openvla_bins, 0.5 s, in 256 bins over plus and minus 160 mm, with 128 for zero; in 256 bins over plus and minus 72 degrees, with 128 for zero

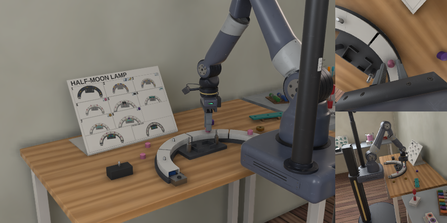R 152 55 1552, 1 95 32, -6 -32 95, 28. Base. Camera 612, -1 -95 -32

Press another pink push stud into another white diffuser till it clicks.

69 109 105 128 128 128 86 128 128 128
